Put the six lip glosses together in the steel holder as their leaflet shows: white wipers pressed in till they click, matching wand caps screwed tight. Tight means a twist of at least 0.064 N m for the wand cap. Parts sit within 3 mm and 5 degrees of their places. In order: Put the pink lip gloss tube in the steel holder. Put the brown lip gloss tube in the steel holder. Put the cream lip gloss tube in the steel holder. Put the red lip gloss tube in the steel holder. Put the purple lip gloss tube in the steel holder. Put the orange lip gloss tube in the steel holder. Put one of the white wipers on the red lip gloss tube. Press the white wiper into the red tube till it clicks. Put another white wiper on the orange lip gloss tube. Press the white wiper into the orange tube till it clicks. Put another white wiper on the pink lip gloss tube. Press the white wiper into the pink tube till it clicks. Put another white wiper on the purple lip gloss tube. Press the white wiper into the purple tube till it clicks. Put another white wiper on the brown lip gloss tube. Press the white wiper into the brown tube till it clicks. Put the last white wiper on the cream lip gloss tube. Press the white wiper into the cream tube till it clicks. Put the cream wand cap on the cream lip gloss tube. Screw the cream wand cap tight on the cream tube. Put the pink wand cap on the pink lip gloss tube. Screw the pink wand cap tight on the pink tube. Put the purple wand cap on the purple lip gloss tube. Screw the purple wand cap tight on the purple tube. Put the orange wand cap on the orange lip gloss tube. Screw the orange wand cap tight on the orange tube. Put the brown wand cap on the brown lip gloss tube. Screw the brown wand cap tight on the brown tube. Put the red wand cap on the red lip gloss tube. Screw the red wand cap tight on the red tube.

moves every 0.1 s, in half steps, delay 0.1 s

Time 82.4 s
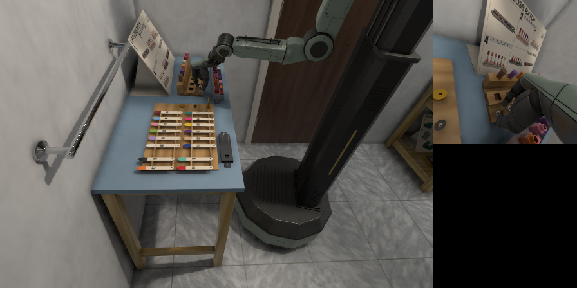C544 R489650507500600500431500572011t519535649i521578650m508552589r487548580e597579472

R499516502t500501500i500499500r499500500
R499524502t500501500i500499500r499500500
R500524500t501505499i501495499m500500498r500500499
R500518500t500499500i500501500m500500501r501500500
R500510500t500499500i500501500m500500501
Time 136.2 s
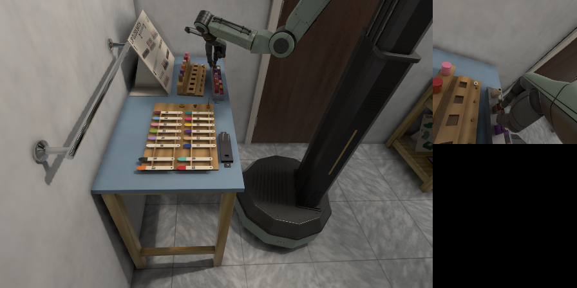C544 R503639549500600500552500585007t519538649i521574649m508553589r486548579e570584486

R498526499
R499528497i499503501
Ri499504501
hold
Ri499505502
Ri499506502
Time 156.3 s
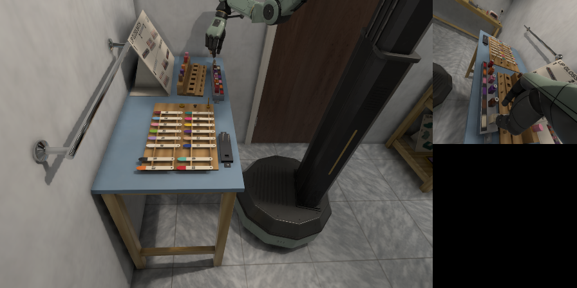C544 R507631565500600500453500412015t519532648i520580650m508552589r487548579e566567524

R497454501
R495456502
R490462504t500501501
R478474510
R472488514t500501500
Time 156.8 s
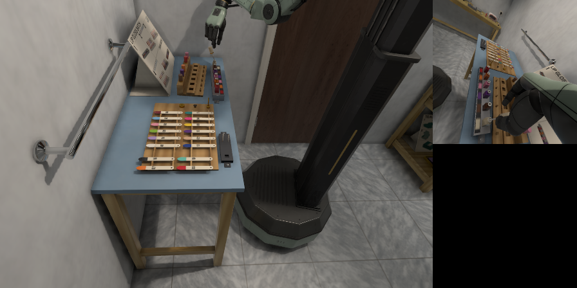C544 R506619565500600500453500412016t519532649i520580651m508552589r486549580e565567525

R483496510
hold
R500500500500500500500
hold
hold
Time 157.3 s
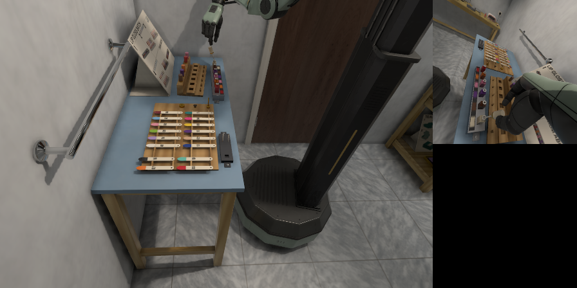C544 R502618567500600500453500412015t519533649i520580651m508552589r486549580e562563528

R496502500502510494500
R490504498505520489500
R488504497504526486500
R487502499504526484500
R487504501504526484500
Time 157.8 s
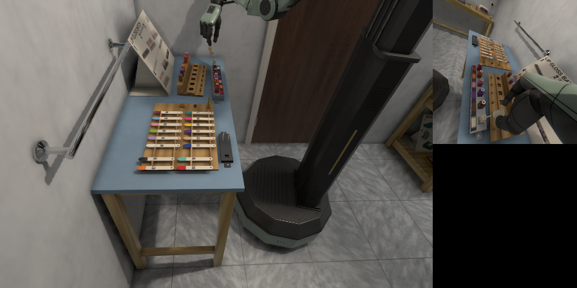C544 R501618567508600501442506419015t519533649i520580651m508552589r486549580e562564526

R487504501504526484500
R487504501502526484500
R489502500502528486500
R489504500502528486500
R488504502500526485500
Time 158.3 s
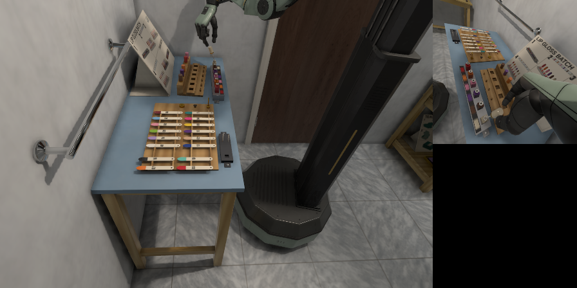C544 R498619567524597500425518436015t519533649i520580651m508552589r486549580e559563525

R487504501498524484500
R488504502499522487500
R495502502500512494500
hold
R500498500500500500500
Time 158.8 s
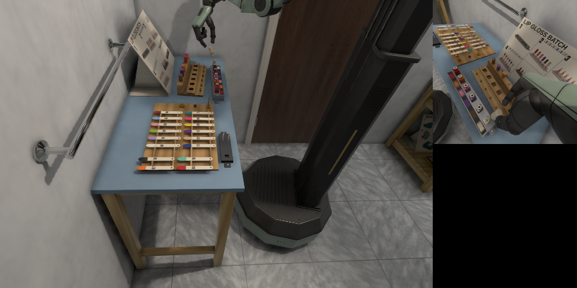C544 R496620567535593493417528452015t519533649i520580651m508552589r486549580e555560526

hold
hold
R505514498
R510528498499500502500
R512528496
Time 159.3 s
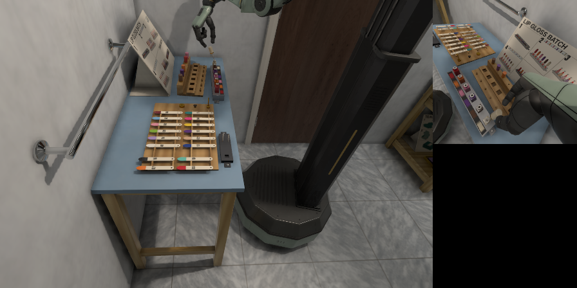C544 R496621567535593493417528453015t519533649i520580651m508552589r486549580e555560526

R510520498
R504512500
hold
hold
hold
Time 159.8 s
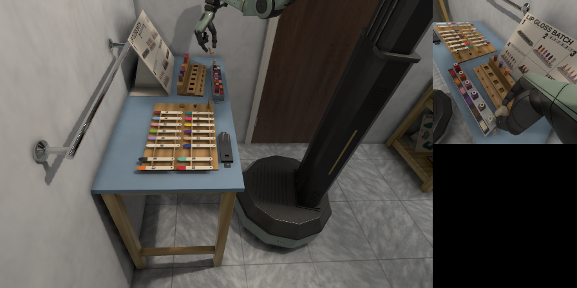C544 R498626567535593493416527453015t519533649i520580651m508552589r486549580e557562525

R500500500t500503500i500496500
R500502500t500505500i500494500
R500502500500498500500
Rt500504500i501494500
Rt500504500i501494500
R501500498500502500500t500500499i500498500
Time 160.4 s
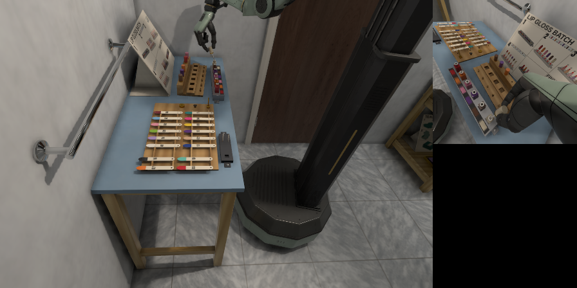C544 R498627567535594493417527452007t519537649i521575651m508552589r486549580e557562525

R501500498500500500500t501505499i501494498m500500499r500500499
Rt501510497i501490496m500500496r500500496
R503498499500498504500t501513496i502487495
R506498500500496506500i502488496m500500496r500500496
R511496500500492511500t502513496m500500496r500500497
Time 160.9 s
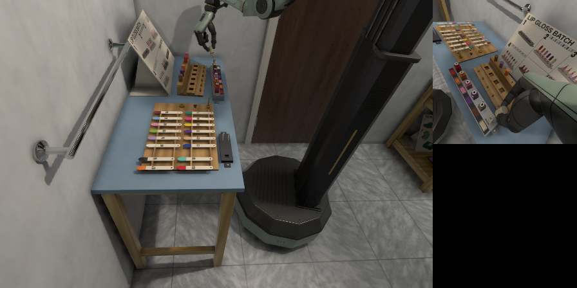C544 R498627567533594493417526451005t519538648i521572650m508552586r486549577e558563525

R512496496500488515500t502513497m500500496r500500497
R512496496499486517500m500500496r500501497
R514496497499486517500
R516496498499486517500m500500496r500501497
R514496497500484520500
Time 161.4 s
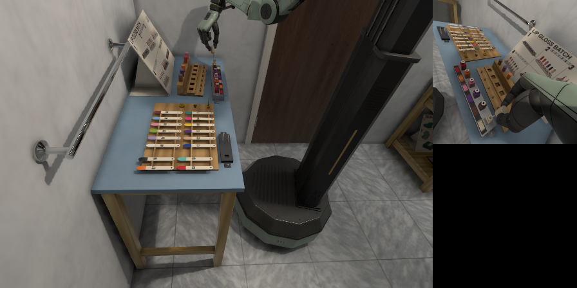C544 R501626566520598496420515442005t519538648i521572650m508553581r486550572e563567523

R514496497501484518500m500500497r500501497
R512498496500486515500m500501498
R512500498501488513500
R509498499502490510500t503513496m500501499r500501499
R507498499501492507500
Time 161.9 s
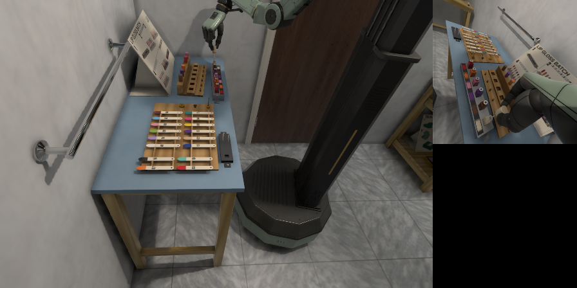C544 R504625566504600499427503432005t519538648i521572650m508554577r486551568e569571521

R505500498500496506500
R503502499499498502500
hold
R500500500500500500500
hold
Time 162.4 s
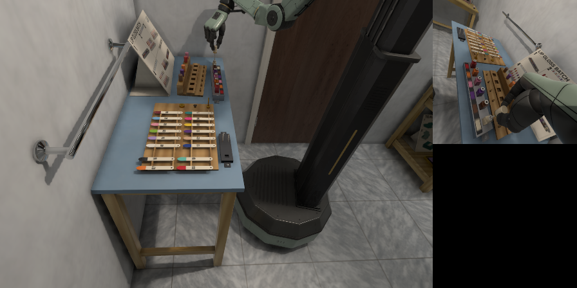C544 R505625566500600500430500429005t520538648i521572650m508554576r486552568e570572520

hold
R500502500500496500500
R500504500500492500500
R500506500500490500500
R500506500500488500500
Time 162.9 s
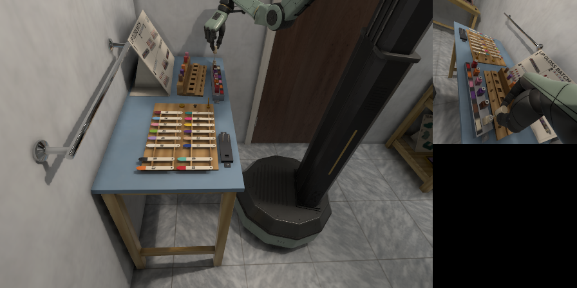C544 R505625566500600500432500427005t520538648i521572650m508554576r486552568e570571521

R500506500500486500500
R500506500500486500500
hold
R499502497
hold
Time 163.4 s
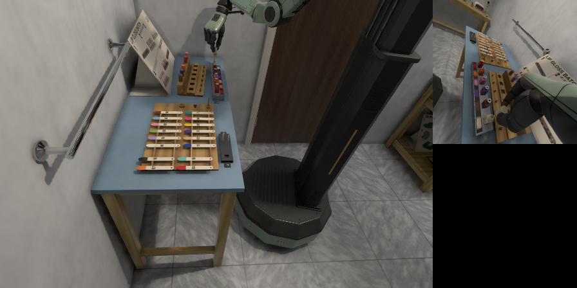C544 R505627566500600500441500420005t520538648i521572650m508554576r486552568e568569523

R500500500
R500500500500498500500
R500508500500488500500
R499516502500478500500
R499518502500472500500
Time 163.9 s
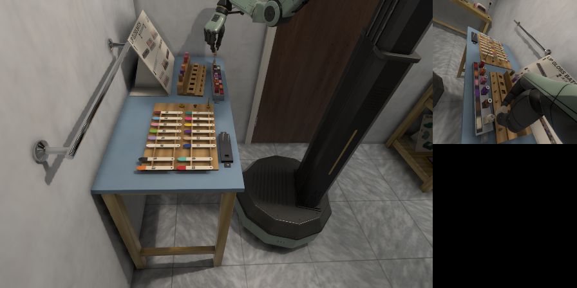C544 R505628566500600500444500417005t520538648i521572650m508554576r486552568e567568524

R500518500500470500500
R501516498500470500500
R501514498501470498500
R498514499501472498500
R498514499500478500500
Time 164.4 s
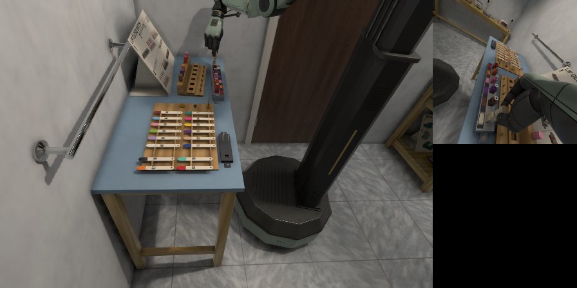C544 R505633566500600499469500405005t520538648i521572650m508554576r486552568e560560529

R500512500500500500500
R500508500502524501500
R502504501502536501500
R503506499500540500500
R500508500500554500500
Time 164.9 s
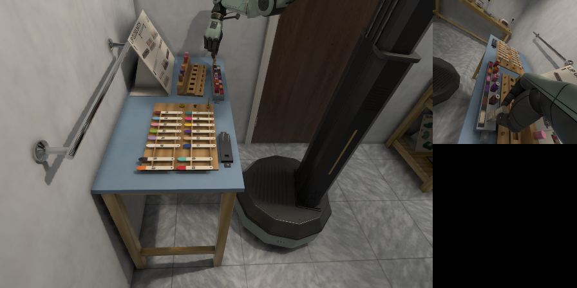C544 R504635566500600500463500407005t520538648i521572650m508554576r486552568e561562529

R499506502500570500500
R502504501499570502500
R503502499499556502500
R503504499502550501500
R500504500502562501500
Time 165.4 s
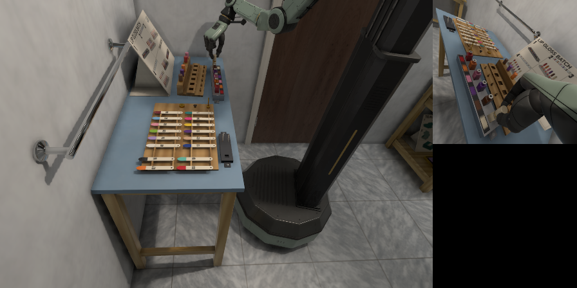C544 R505637566500600499419500441005t520538648i521572650m508554576r486552568e573575517

R500504500500574500500
R502504501500576500500
R502504501502572501500
R503504499502570501500
R501504498502566501500
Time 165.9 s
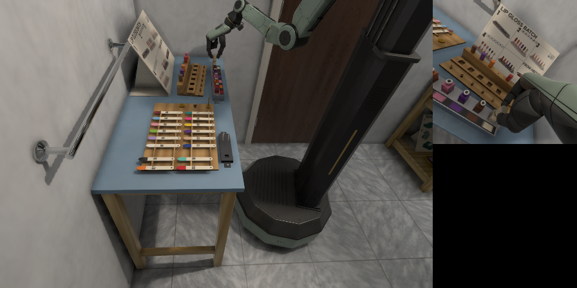C544 R505637566500600499400500503005t520538648i521572650m508554576r486552568e583584500

R501504498502562501500
R501502498502560501500
R500502500501558498500
R500504500501556498500
R501504498500556500500
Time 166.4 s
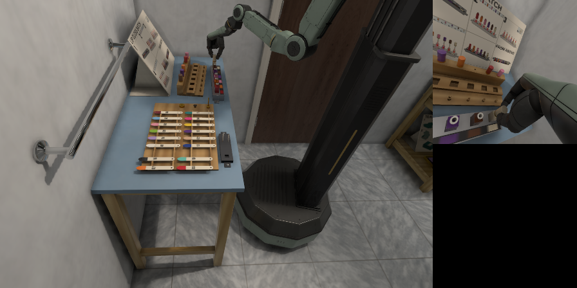C544 R505637566500600499420500559005t520538648i521572650m508554576r486552568e588588488

R503502499500556500500
R501502498501554498500
R501504498501554498500
R500504500501556498500
R501502498501560498500
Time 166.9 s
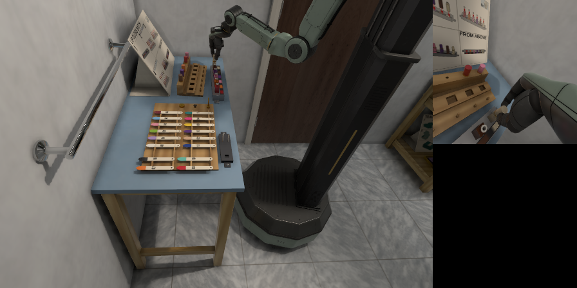C544 R505637566499600500461500592005t520539648i521572650m508554576r486552568e587588485

R499504497501564498500
R499504497499564497500
R501504498498568499500t504513497
R501504498498576499500
R499504497499580497500
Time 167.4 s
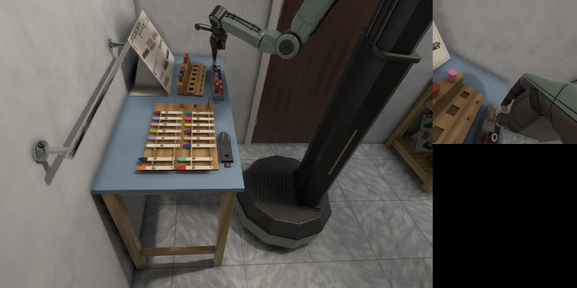C544 R505637566499600501522500598005t520539648i521572650m508554576r486552568e576585488

R499504497497580497500
R498504499496580498500
R498504499496580498500
R499504497496580498500
R501502498497564497500
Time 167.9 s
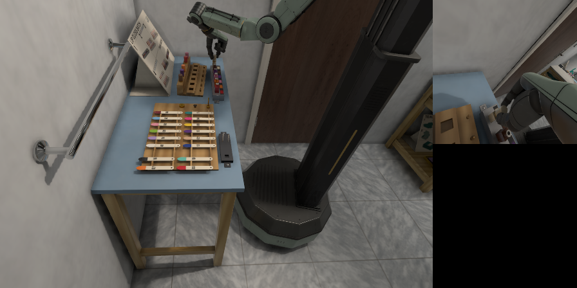C544 R505637566499600501584500554005t520539648i521572650m508554576r486552568e556574500

R500502500497532497500
hold
hold
R501502498497496501500t502510497i501491497
R500504500497494501500t501504499i501496499
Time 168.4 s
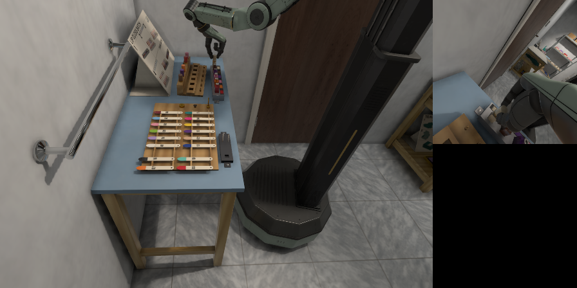C544 R505637565501600501596499527005t520538648i521572650m508554576r486552568e548567506

Rt499500500i500501500
R500502500500490500500t500499500
R500502500500462500500t500499500
R500502500500434500500t500499500i500501500
R501500498500422500500t500498500i500502500
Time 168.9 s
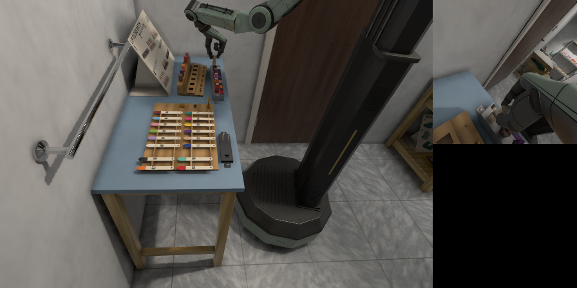C544 R505637566500600500591500542008t520537649i521574650m508554576r486552568e551570503

R501500498500418500500t500497500i499503500
R500500500502418501500t500498500
R499500502502420501500m500498504r500498505
R499500502502422501500i500501500m500499504r500497508
R500500500501424503500t499500500m500499509r500497508
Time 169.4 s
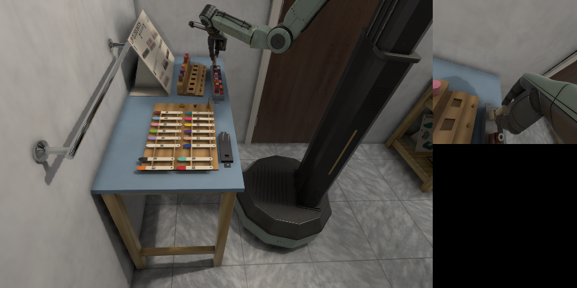C544 R505637566501600500537500593012t520534649i521577650m508553577r486551569e571583491

R500498500501430503500r500499506
R502498501502434501500m500500504r500500504
R500500500500436500500m499500503
R500500500499438502500r500500502
R499498502501442503500m500500503
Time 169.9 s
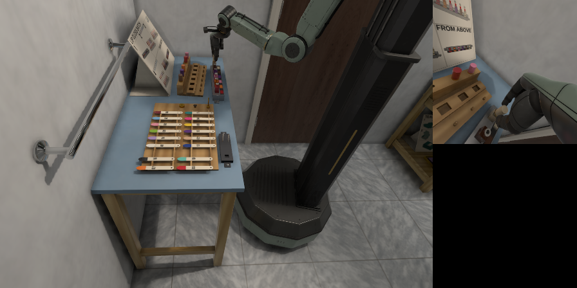C544 R505637566501600500472501596012t519534649i521578650m508552586r486548579e585588485

R500498500501444503500m500500503
R500498500499444502500
R499498502499444502500
R497498501499444502500
R499500502500442500500
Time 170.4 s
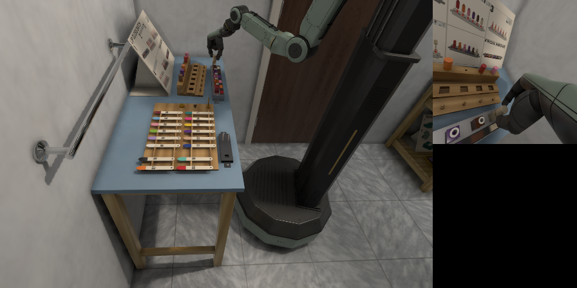C544 R505637566500600500426500567012t519534649i521578650m508552590r486548580e589589486

R500500500500440500500
R500498500499440502500
R499498502497440501500
R499500502498434499500
R498500499498428499500
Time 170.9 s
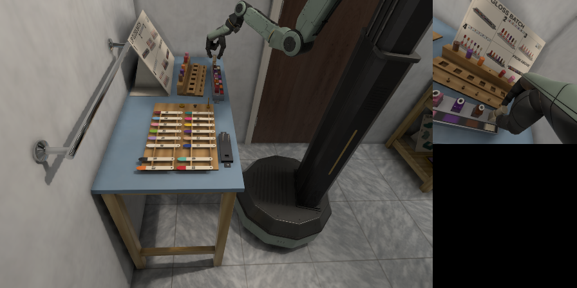C544 R505637566500600500401500516012t519534649i521578650m508552590r486548580e585586496

R498498499498424499500
R500498500498422499500
R500498500498420499500
R500498500498420499500
R498498499499420497500
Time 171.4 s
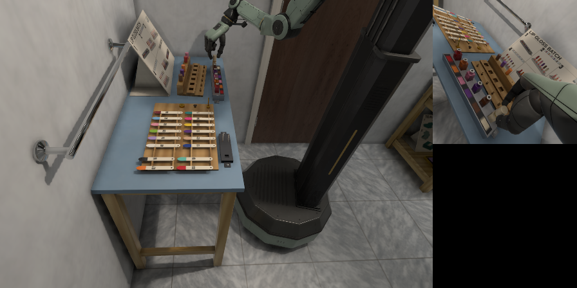C544 R505637566499600501416500446012t519534649i521578650m508552590r486548580e575576515

R498498499499424497500
R501496498499430497500
R501496498499434497500
R501496498498452499500
R501496498500480500500
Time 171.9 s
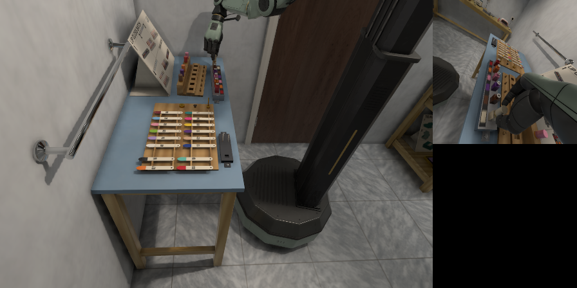C544 R505637566500600500472500404012t519534649i521578650m508552590r486548580e559559530

R501498498501496498500
hold
Ri500499500
R499502502t500504500i500495500
R499502502500504500500t500505500i500494500
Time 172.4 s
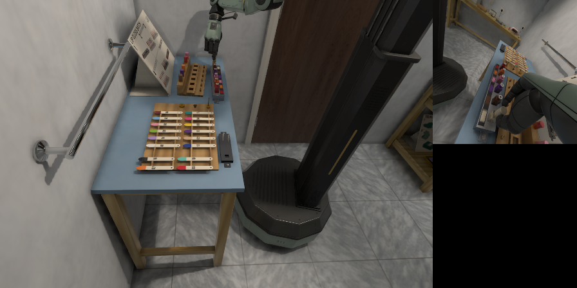C544 R505637565500600500481500402012t519534649i521578650m508552590r486548580e556556532

R500500500500506500500t500505500
R500500500500506500500t500501500
R500502500500522500500t501505499i501494498m500500499r500500499
R500502500500548500500t501509497i502489496m500500496r500500496
R502500501500562500500t501512496i502488496
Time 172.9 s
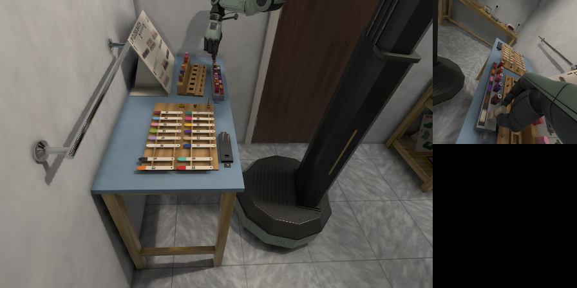C544 R504637566500600500472500404006t519537649i521573651m508552590r486548580e558558531

R502500501500568500500m500500496r500500496
R502500501500576500500t502513497i501488497m500500496r500500497
R500502500502580501500i502488497m500500496r500500497
R500502500501580503500t503513497m500500496r500501497
R502500501501582503500t503512497i502489496m500500496r500501497
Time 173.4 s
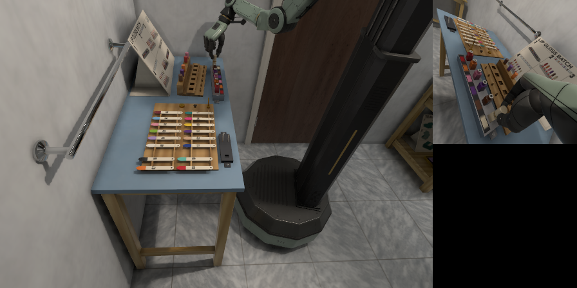C544 R504637566501600500418501443005t518538648i521571650m508552583r486548574e573575516

R502500501500578500500t503511497i501490497m500500496r500501497
R501500498500574500500t503510497i501491497m500500496r500501497
R500500500502572501500m500501497r500501497
R500502500502566501500r500501498
R501500498502562501500t502511497i501490497m500501499r500502498
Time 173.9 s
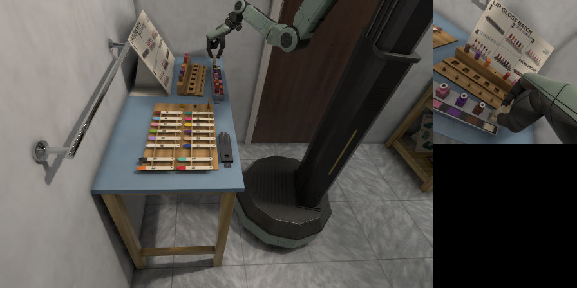C544 R505637566500600499401501513005t519538648i521572650m508553577r486550569e585585498

R503500499502560501500t503513496i502488496m500501499
R500500500503558499500
R498500499503558499500
R500500500502558501500
R501500498500556500500
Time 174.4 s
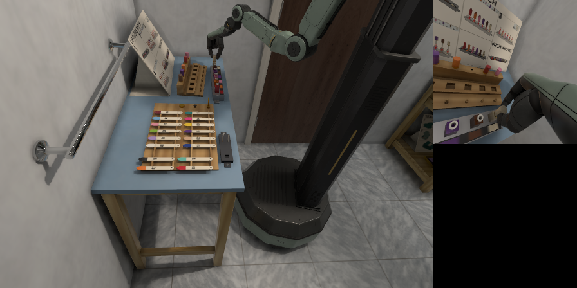C544 R505637566500600499424500565006t519538648i522571650m508554576r486552567e589588487

R500500500501556498500
R500500500501556498500
R498500499501556498500
R499500497501558498500
R499500497501562498500
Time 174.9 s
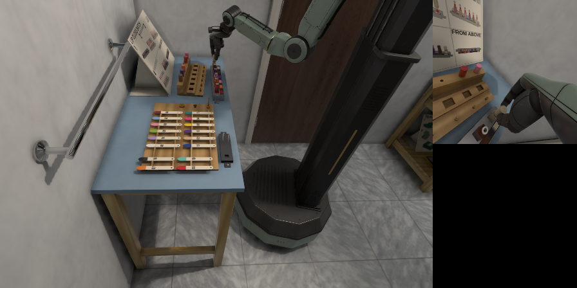C544 R505637566499600499469500595006t519538648i522571650m508554576r486552567e586588485

R500500500501566498500
R500500500501570498500
R498500499498574499500
R498500499498578499500
R498500499499580497500
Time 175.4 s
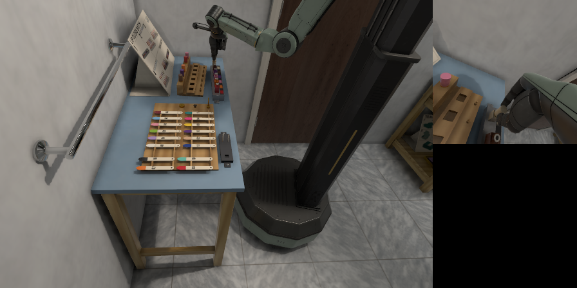C544 R505637566498600500533500594006t519538648i522571650m508554576r486552567e573584490

R498500499499582497500
R498500499499582497500
R498500499496580498500
R500500500496568498500
R500498500498538499500
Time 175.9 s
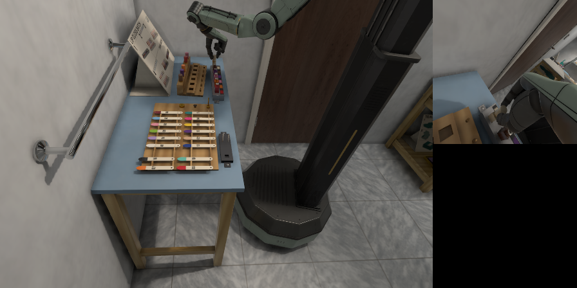C544 R505637566499600501590500544006t519538648i522571650m508554576r486552567e552571502

R501498498498512499500
hold
hold
hold
R497500501500498500500t502509498i501492498
